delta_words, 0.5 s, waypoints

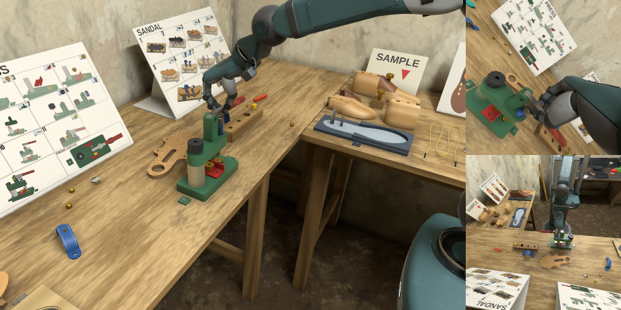R -17 380 776, 6 99 12, -89 0 45, 7, tips 16 37 123, 23 59 125, 6 58 124. Base. Camera 554, 2 55 83, 100 -3 0

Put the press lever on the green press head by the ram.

R down 2 tipaway 0 open 10t500493500i500506500m501506500
